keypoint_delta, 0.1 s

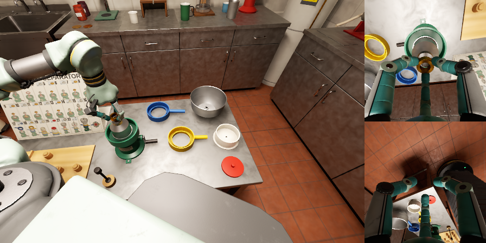R 558 342 198, 0 100 0, -77 0 -64, 37, tips 0 -27 147, 23 13 146, -23 13 146. L -254 422 382, 0 100 0, -88 0 -48, 29, tips 0 22 146, 19 -11 145, -20 -11 146. Base. Head 24 50. Camera 1412, 0 77 64, 100 0 0

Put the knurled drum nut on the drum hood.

R500500500503500503496500497t500499500i500500500m500500500 L500507499513499507487499493t500480490i477513487m523515486 B500500500
